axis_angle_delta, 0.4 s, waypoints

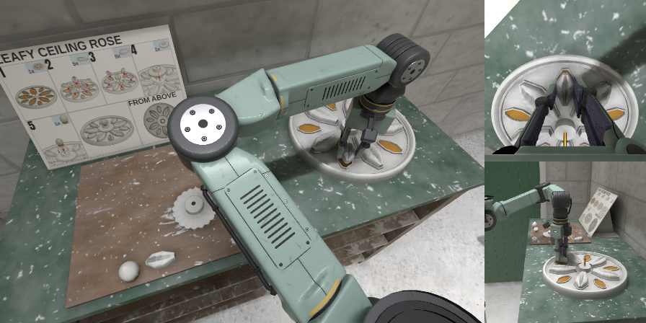R 598 -223 63, 0 0 -100, 59 81 0, 29. Base. Camera 296 145 553, 57 -15 -80, -29 -96 -2

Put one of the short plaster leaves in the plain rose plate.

position: 0.0 0.0 -1.6; gripper: 0.0
base: 0.0 0.0 0.0
